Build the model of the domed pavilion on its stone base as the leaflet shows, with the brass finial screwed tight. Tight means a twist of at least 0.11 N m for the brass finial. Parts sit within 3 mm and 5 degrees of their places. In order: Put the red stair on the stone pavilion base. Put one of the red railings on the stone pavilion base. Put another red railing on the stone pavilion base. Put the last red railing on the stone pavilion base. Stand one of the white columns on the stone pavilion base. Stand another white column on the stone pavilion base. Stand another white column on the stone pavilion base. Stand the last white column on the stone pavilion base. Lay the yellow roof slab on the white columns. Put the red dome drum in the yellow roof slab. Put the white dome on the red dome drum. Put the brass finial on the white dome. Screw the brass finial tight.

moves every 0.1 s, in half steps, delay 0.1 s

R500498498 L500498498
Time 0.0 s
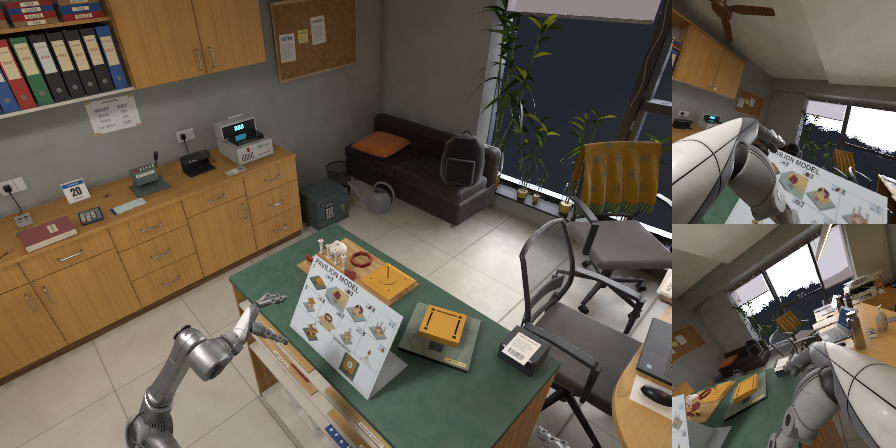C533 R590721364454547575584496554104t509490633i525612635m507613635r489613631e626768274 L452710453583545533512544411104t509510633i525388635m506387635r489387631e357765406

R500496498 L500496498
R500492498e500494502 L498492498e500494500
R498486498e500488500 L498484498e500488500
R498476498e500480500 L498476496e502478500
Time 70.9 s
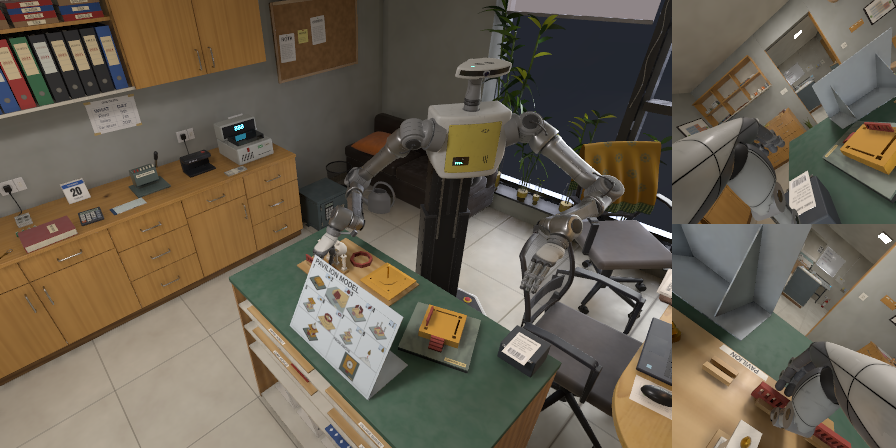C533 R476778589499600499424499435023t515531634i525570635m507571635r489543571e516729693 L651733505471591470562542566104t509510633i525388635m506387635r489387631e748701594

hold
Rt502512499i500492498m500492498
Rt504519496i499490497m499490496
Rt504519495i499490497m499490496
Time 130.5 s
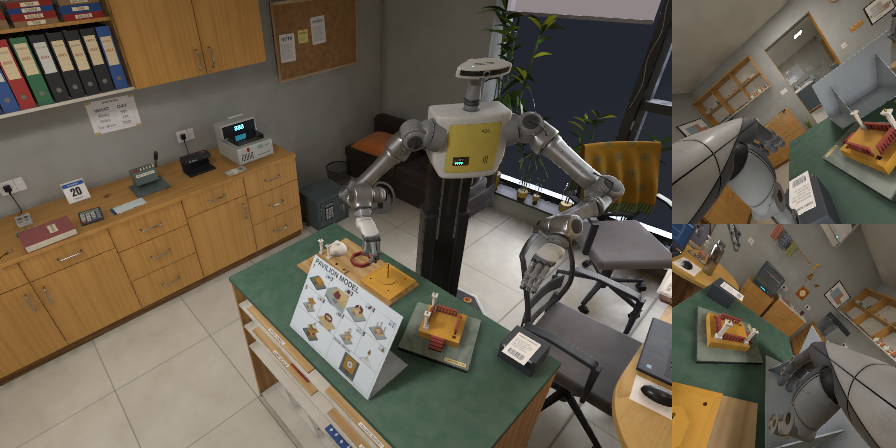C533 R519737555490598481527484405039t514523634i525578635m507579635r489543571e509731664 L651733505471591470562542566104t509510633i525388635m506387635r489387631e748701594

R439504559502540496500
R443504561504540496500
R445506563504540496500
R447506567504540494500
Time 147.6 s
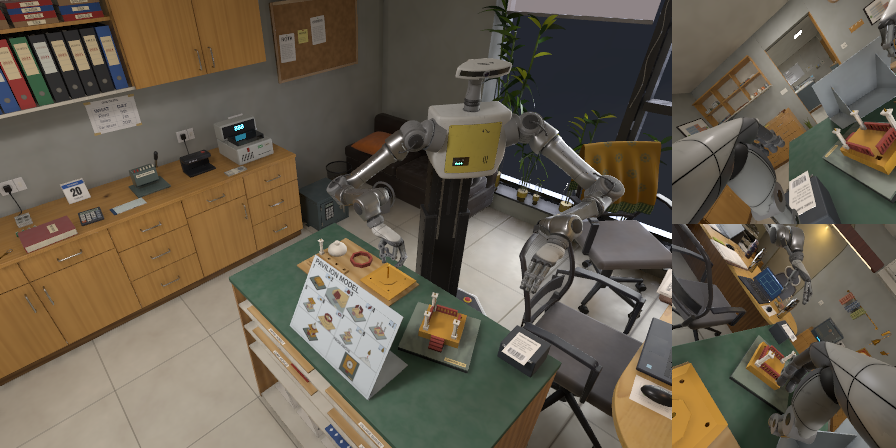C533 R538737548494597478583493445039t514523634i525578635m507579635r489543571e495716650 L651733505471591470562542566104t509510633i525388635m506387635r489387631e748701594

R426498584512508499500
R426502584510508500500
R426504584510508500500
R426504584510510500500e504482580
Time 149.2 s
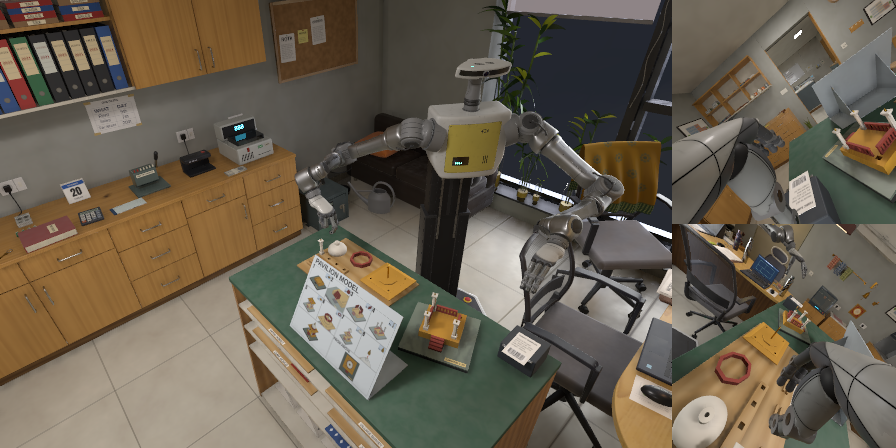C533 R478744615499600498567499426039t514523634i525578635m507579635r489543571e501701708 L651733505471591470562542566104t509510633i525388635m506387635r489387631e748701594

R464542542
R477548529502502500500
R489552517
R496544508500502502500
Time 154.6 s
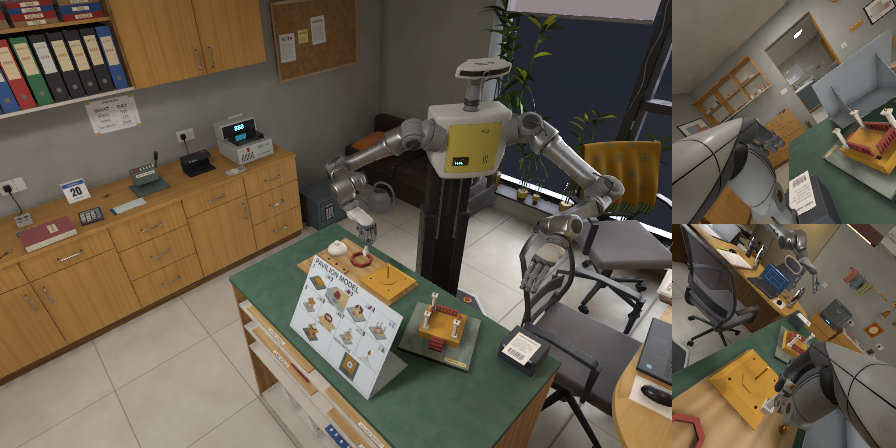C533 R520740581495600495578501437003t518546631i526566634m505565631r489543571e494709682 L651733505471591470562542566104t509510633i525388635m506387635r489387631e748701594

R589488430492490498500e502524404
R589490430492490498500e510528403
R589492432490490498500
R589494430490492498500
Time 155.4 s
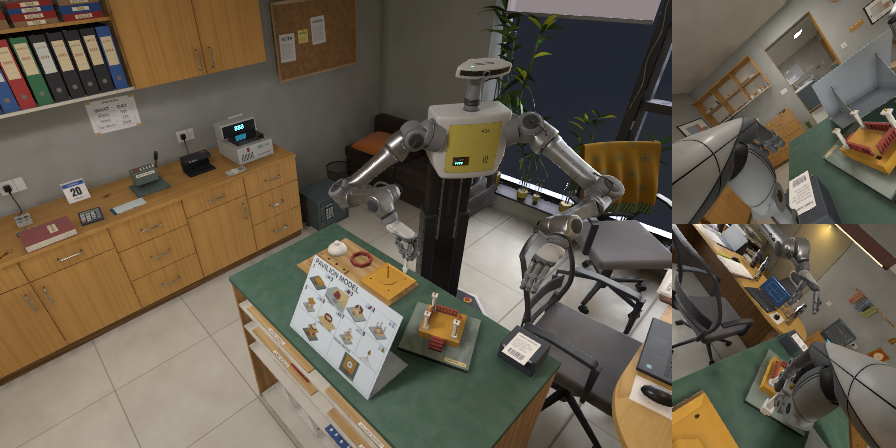C533 R556737551497599485585495448003t518546630i526566634m505565631r489543571e499719642 L651733505471591470562542566104t509510633i525388635m506387635r489387631e748701594

R589498428500490496500
R589498426504490496500
R589502428508490496500
R587504428512492495500
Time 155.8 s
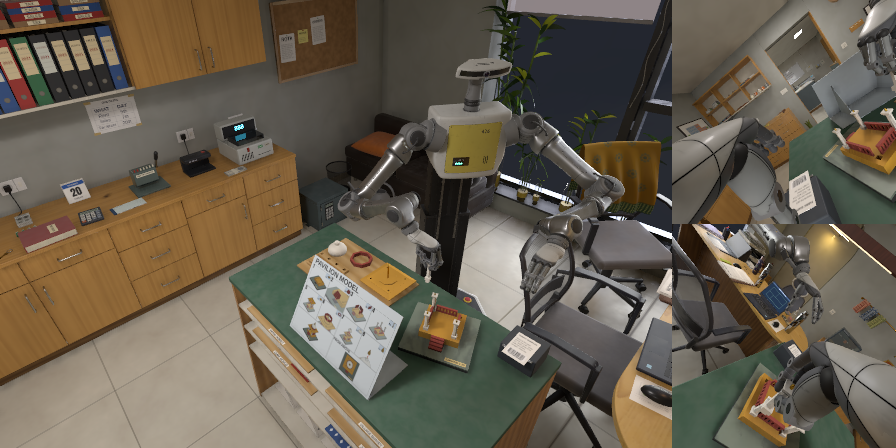C533 R574737535500599486588493454003t518546630i526566634m505565630r489543571e509723621 L651733505471591470562542566104t509510633i525388635m506387635r489387631e748701594

R583508432512492497500
R573512439510492498500
R562518449508494500500
R548528462506494500500e558502453
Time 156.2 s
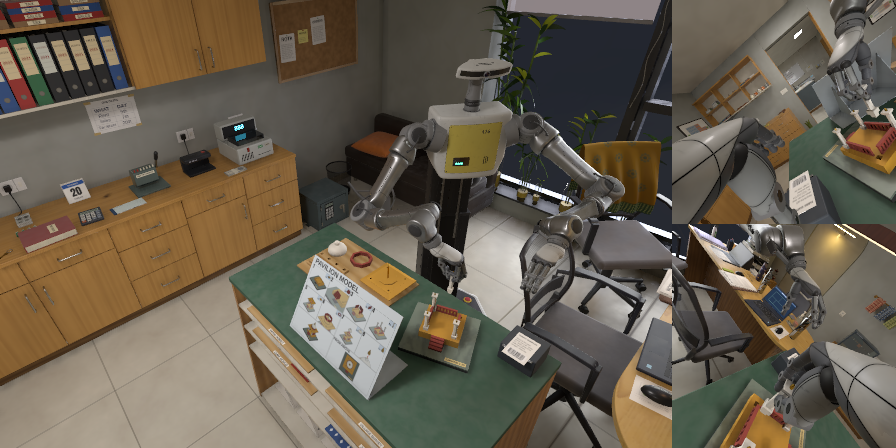C533 R590739521503600495591495459003t518547630i526566634m505565630r489543571e522721601 L651733505471591470562542566104t509510633i525388635m506387635r489387631e748701594

R537538472504496500500
R521550485
R510554494
R502548500
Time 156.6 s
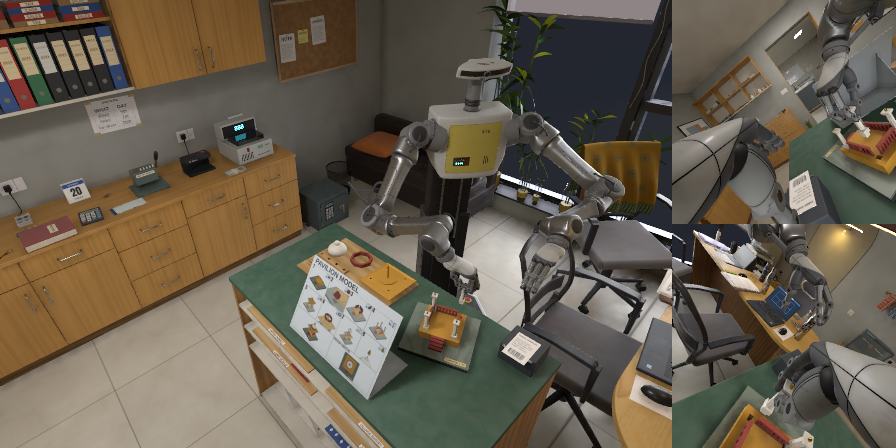C533 R598747515503600499592497461003t518547630i526566634m505565630r489543571e531722595 L651733505471591470562542566104t509510633i525388635m506387635r489387631e748701594

R502536502
R500518502
hold
hold
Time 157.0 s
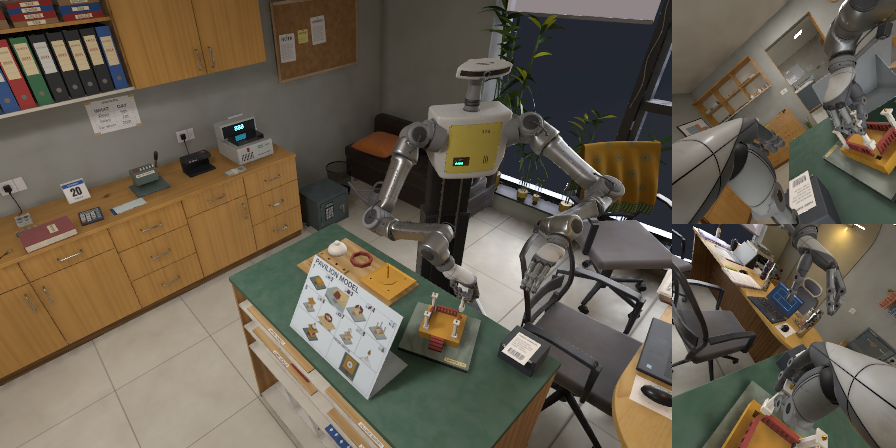C533 R599755514503600499592497461003t518547630i526566634m505565630r489543571e532725597 L651733505471591470562542566104t509510633i525388635m506387635r489387631e748701594

hold
hold
hold
R498498502
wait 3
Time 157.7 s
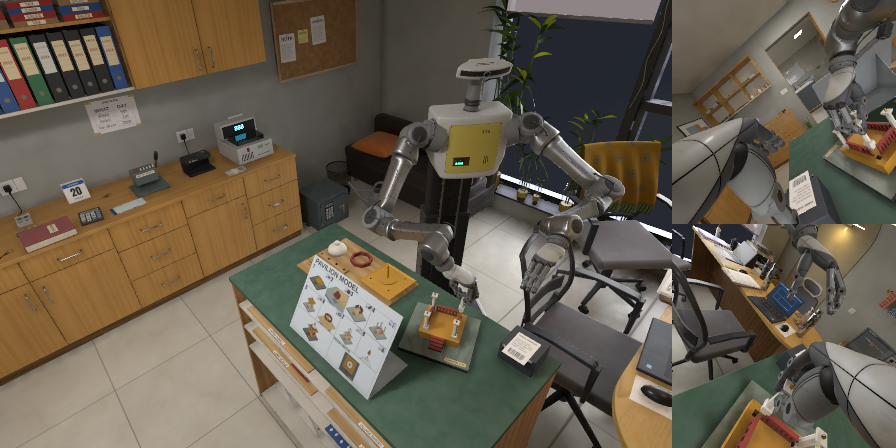C533 R598755514503600498592497461003t518547630i526566634m505565630r489543571e532725597 L651733505471591470562542566104t509510633i525388635m506387635r489387631e748701594

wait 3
R500500504500498496500
R500504504502496494500
R498508502502498494500
R498512502502498496500
R500522504
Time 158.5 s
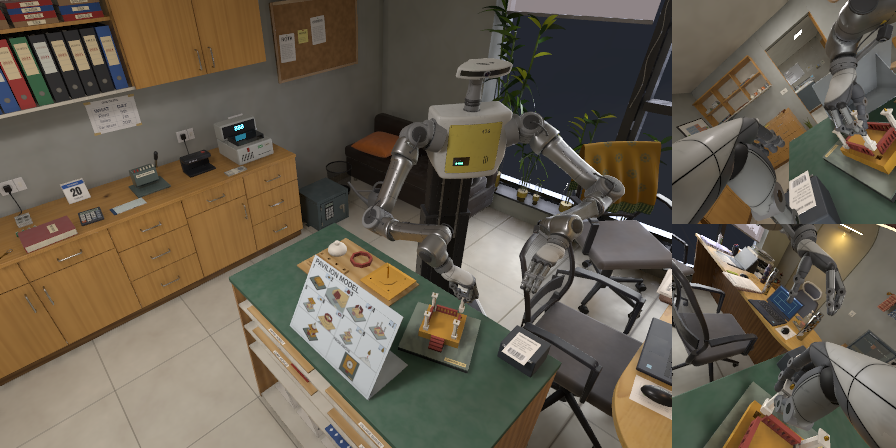C533 R598756514506600499593494462003t518547630i526566634m505565630r489543571e532725597 L651733505471591470562542566104t509510633i525388635m506387635r489387631e748701594

R502526504
R500524502
R500516502
R500508502
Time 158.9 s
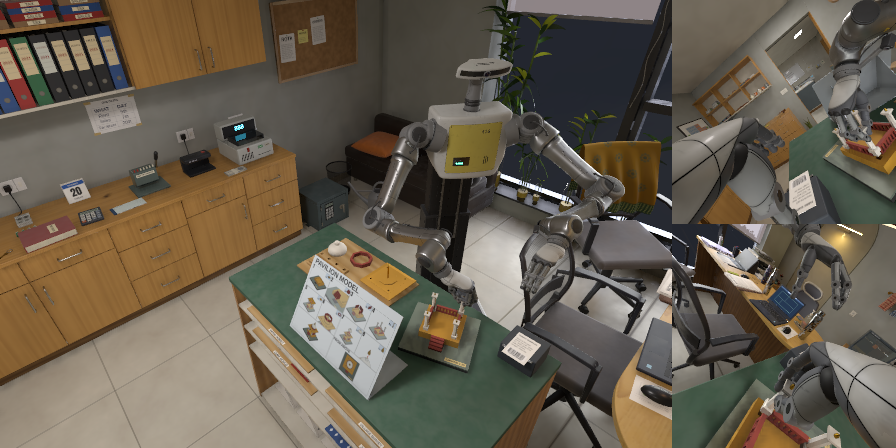C533 R598761514507600500593494463003t518547630i526566634m505565630r489543571e533727598 L651733505471591470562542566104t509510633i525388635m506387635r489387631e748701594

hold
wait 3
R500498502
R500500502498502500500
R500502502
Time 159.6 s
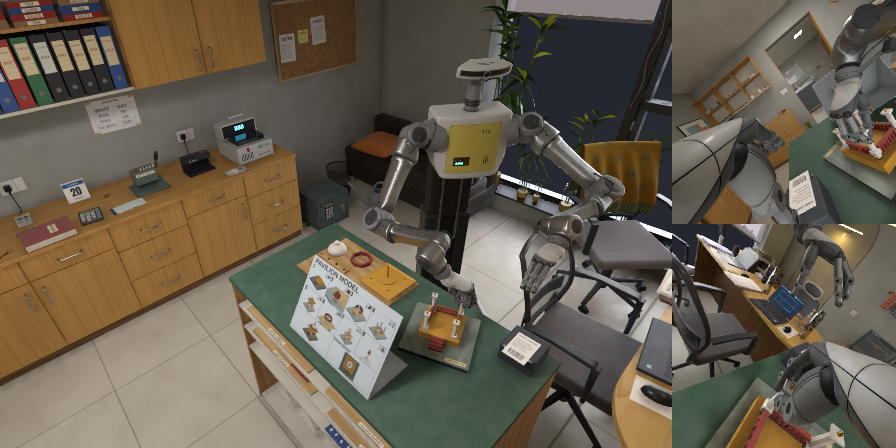C533 R598762514507600500593494463003t518547630i526566634m505565630r489543571e533727599 L651733505471591470562542566104t509510633i525388635m506387635r489387631e748701594

R500502502
R500504502
R500504502
R500506502
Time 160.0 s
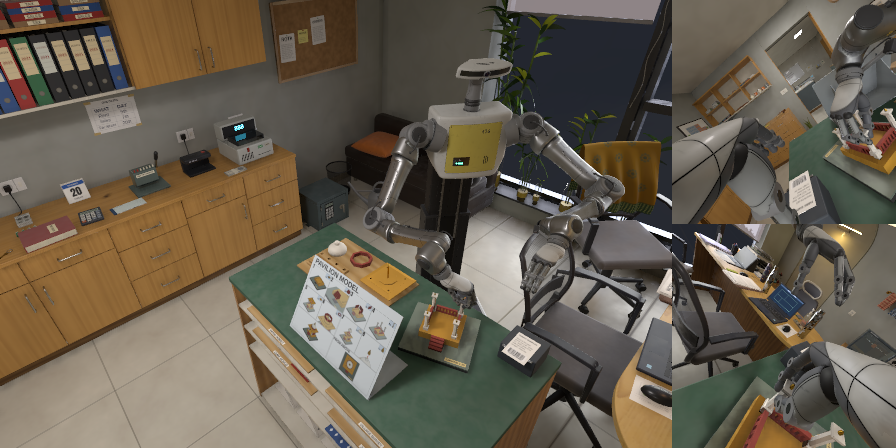C533 R598763514507600499592493462003t518547630i526566634m505565630r489543571e533727599 L651733505471591470562542566104t509510633i525388635m506387635r489387631e748701594

R500506504
R500506504
R500506502
R500506502
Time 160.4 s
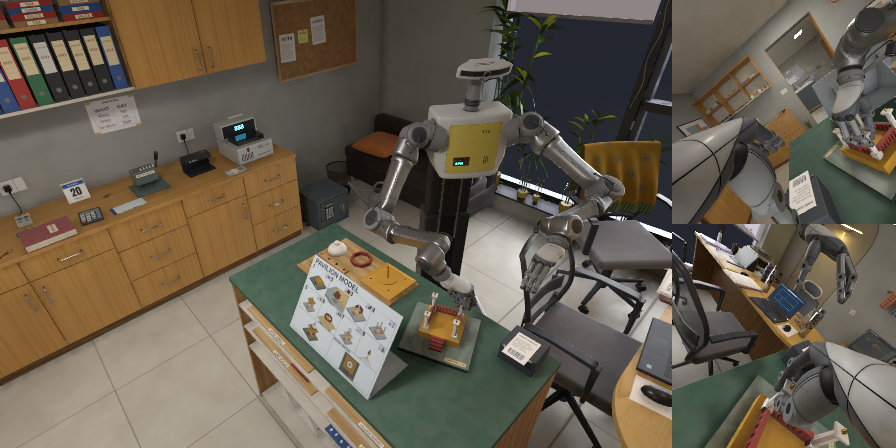C533 R598765514507600499592493462003t518547630i526566634m505565631r489543571e533728600 L651733505471591470562542566104t509510633i525388635m506387635r489387631e748701594

R500506502
hold
hold
hold
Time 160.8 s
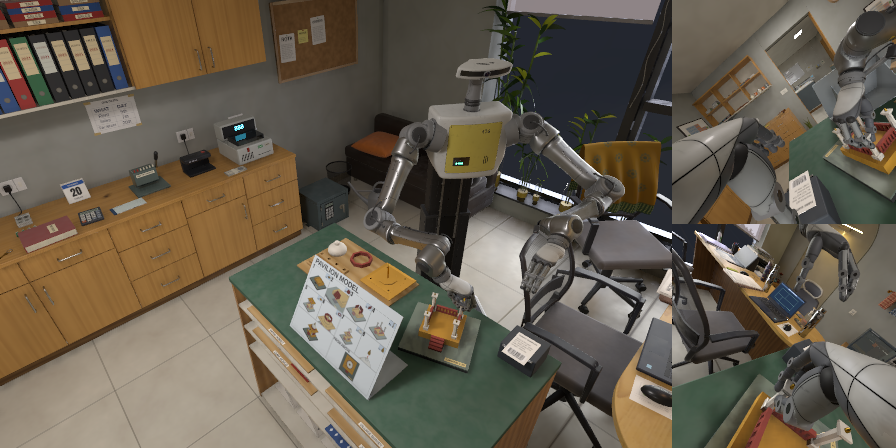C533 R598766514507600499592493462003t518547630i526566634m505565631r489543571e534728600 L651733505471591470562542566104t509510633i525388635m506387635r489387631e748701594

Rt501506498i499497499m500498499
R500498502t500501500i500499500m500499500
Rt500499500i500501500m500501500
R500498502
Rt500499500i500501500m500501500
Rt500499500i500501500m500501500
Rt499494500i500505500m500506500
Rt497482502i500512501m501514503
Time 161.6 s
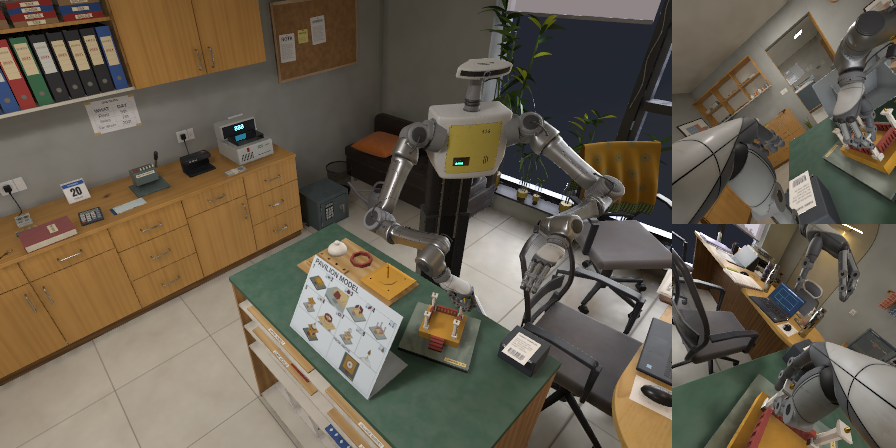C533 R598766514507600499592493462008t518544631i526569634m505567631r489543571e533728600 L651733505471591470562542566104t509510633i525388635m506387635r489387631e748701594

R500496502t497482503m501513504
R500494502t497486502i500506501
R500486502t499493501i500500501
R500474502m500500501
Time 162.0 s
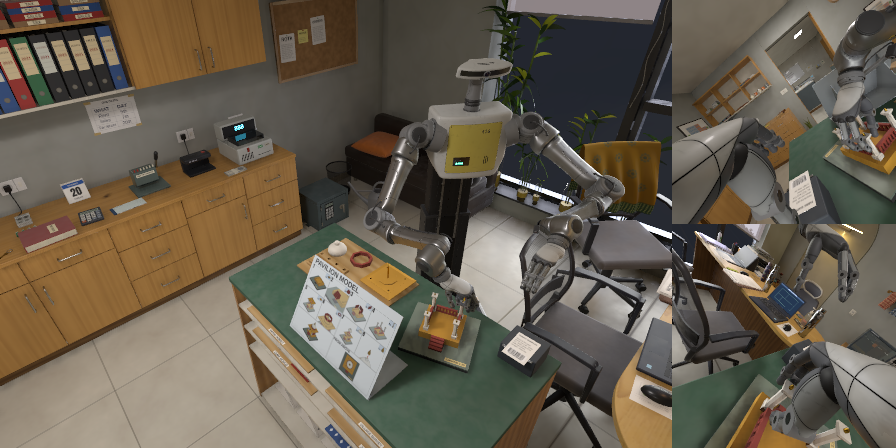C533 R598765514507600499592493462038t515526633i526580635m506581635r489543571e533728600 L651733505471591470562542566104t509510633i525388635m506387635r489387631e748701594

R500462502m500499501
R500454504m501498500
R498452504
R496456506
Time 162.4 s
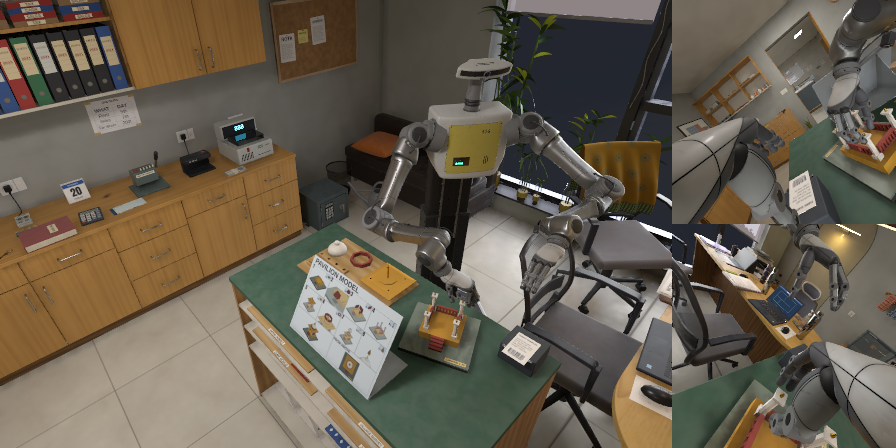C533 R598758514507600499592493462039t514524634i526578636m507580635r489543571e532726599 L651733505471591470562542566104t509510633i525388635m506387635r489387631e748701594

R487462515t500499500m500499500
R479470523
R479478523
R485482517
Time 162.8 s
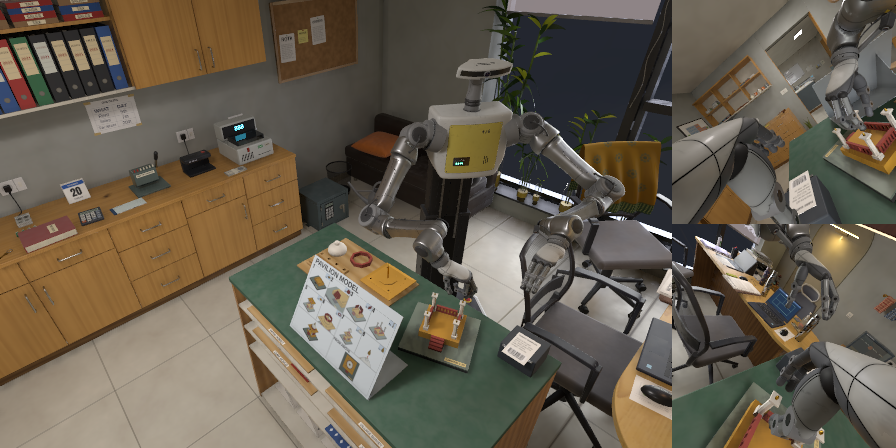C533 R595751517507600499592493462039t514523634i526578636m507579635r489543571e528724599 L651733505471591470562542566104t509510633i525388635m506387635r489387631e748701594

R492490510
hold
hold
hold
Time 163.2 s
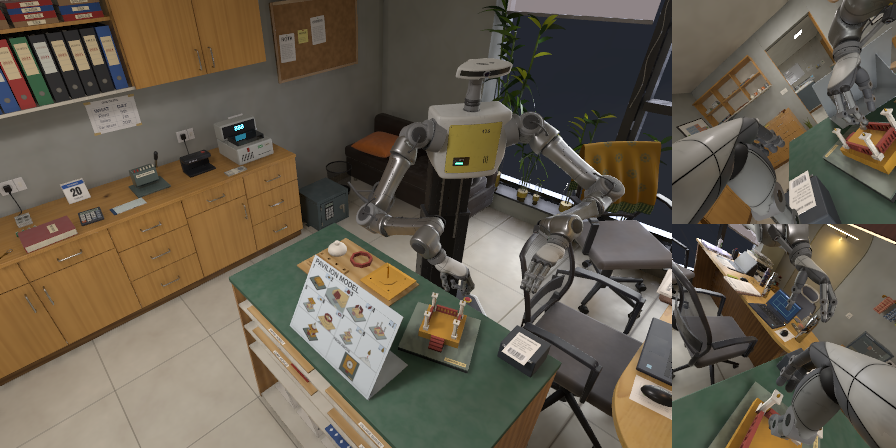C533 R594749519507600499592493462040t514523634i526578636m507579635r489543571e526724600 L651733505471591470562542566104t509510633i525388635m506387635r489387631e748701594

hold
Rt499497501i499505501m499496498
Rt498487502i497516502m498482486
Rt496476501i494526500m499469465
Rt496472499i493527498m500475455
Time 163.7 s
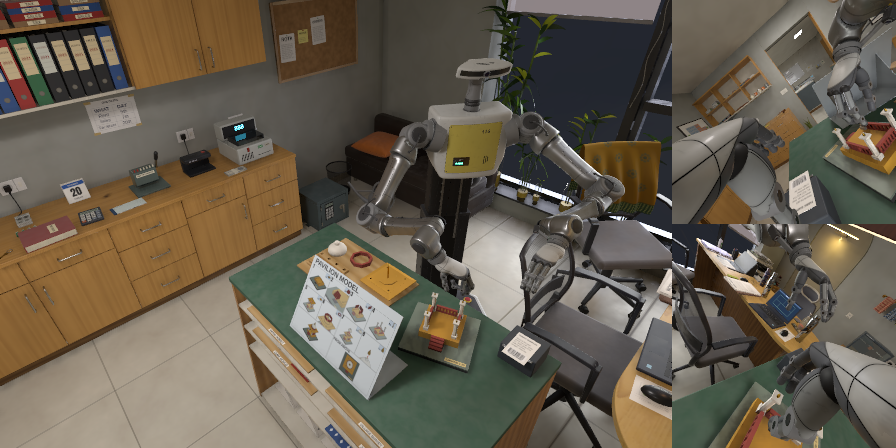C533 R594749519507600499592493462044t513518635i525585637m506572631r489543571e526724600 L651733505471591470562542566104t509510633i525388635m506387635r489387631e748701594

Rt497479497i493518496m501488462
Rm501497483
Rm501499494
Rt500499500m500500497
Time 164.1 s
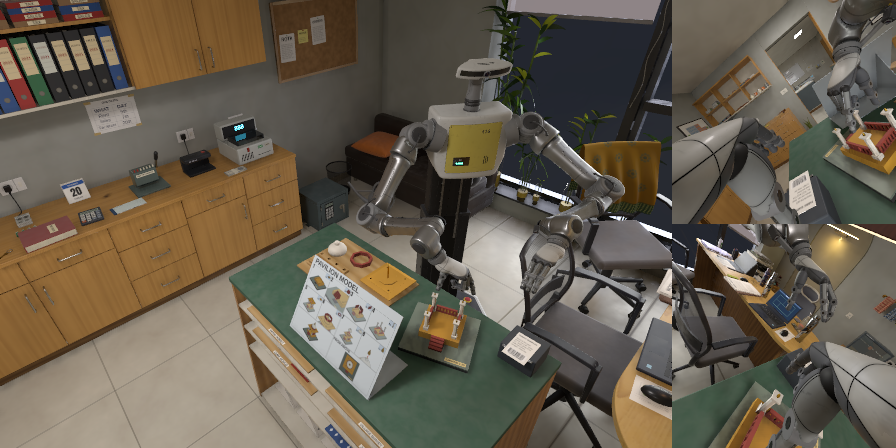C533 R594750519507600499592493462072t509491633i517612634m506547583r489543571e526724600 L651733505471591470562542566104t509510633i525388635m506387635r489387631e748701594

Rm500501497
hold
hold
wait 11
R500484502t500503501i500493502
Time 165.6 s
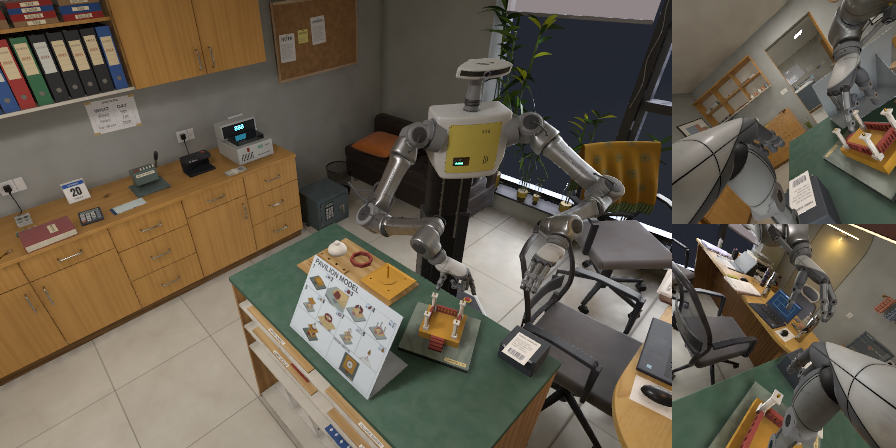C533 R594750519507600499592493462074t509490633i516612634m507547580r489543571e526724600 L651733505471591470562542566104t509510633i525388635m506387635r489387631e748701594

R498470506t501506501i500489502
R491462512496498502500t501509501i500487501e494492496
R483462521492494502500t502510500i500489500
R472470533488490503500t502509500i500490500
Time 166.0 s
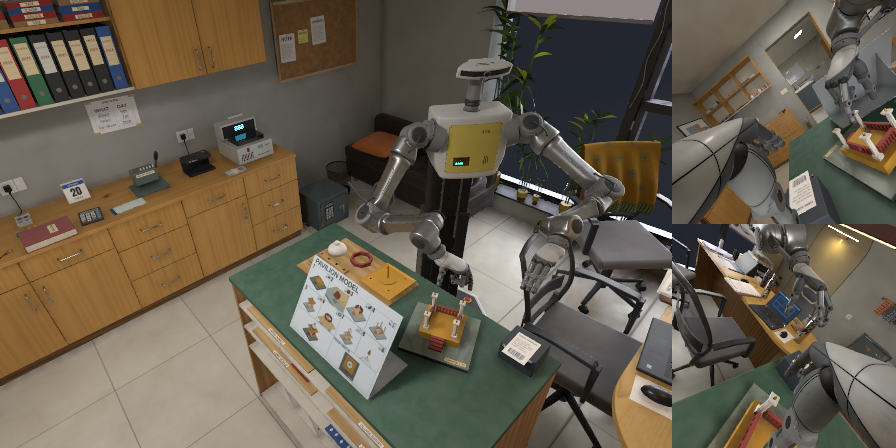C533 R593744520506600497593494463060t510498634i516599636m507547580r489543571e525722600 L651733505471591470562542566104t509510633i525388635m506387635r489387631e748701594

R460478544486488505500t502509500i500490500
R449486556484486507500t502509500i500489500
R439494567484482507500t502510500i500489500
R431498573486480507500t502510500i500489500
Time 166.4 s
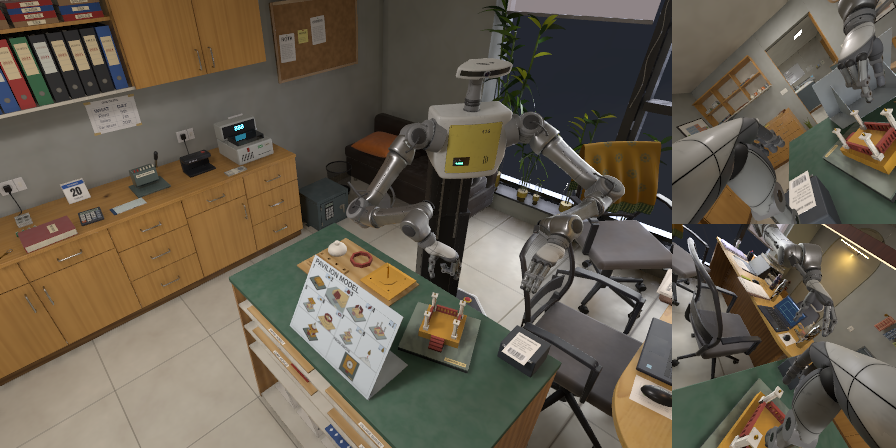C533 R584740529503599487596494472042t512509634i516586636m507547580r489543571e516721608 L651733505471591470562542566104t509510633i525388635m506387635r489387631e748701594

R429498575490478508500t502510500i500489500
R427500575494478508500t502509500i500489500e445478567
R427502575498478506500t501508500i500494500
R427504575498478504500t501508500i500495500
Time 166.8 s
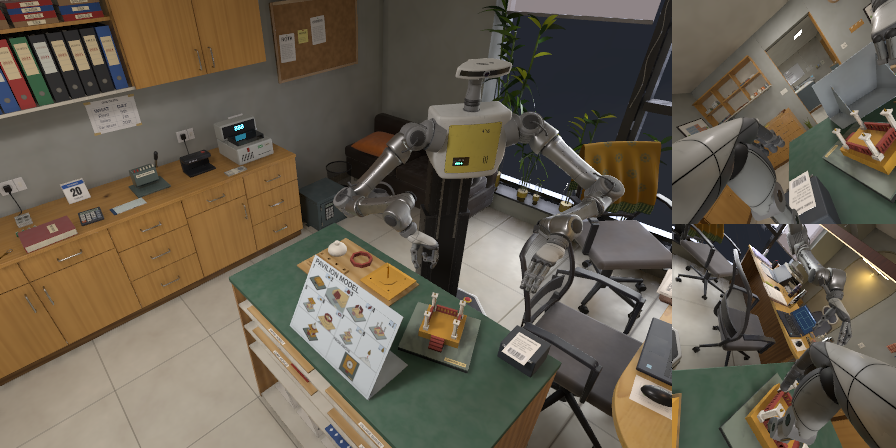C533 R569740544500598480599497488023t514521634i516573636m507547580r489543571e503718624 L651733505471591470562542566104t509510633i525388635m506387635r489387631e748701594

R425506576496476504500t502509500
R427510575492478502500t500501500i500495499
R429510573488478503500t500505499i501491498m500500498r500501498e470478593
R435512569484480501500t500501500i499500500m500500499r500501500
